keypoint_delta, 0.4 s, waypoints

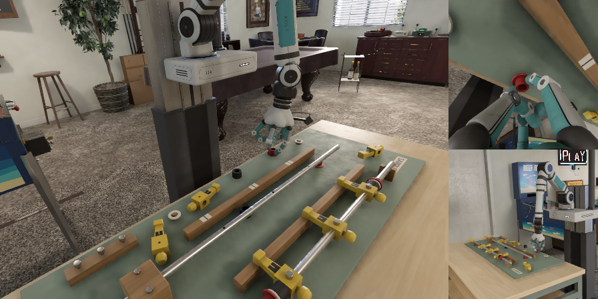R 149 411 766, -17 98 -8, -87 -19 -45, 39, tips 0 28 100, 18 -5 150, 16 22 108, -16 22 108, -18 -4 150. Base. Camera 452, -3 47 88, 100 6 0

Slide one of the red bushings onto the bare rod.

R500503500497498497505500501t500500500i491501496m500500500r500500500l509500496 B500500500
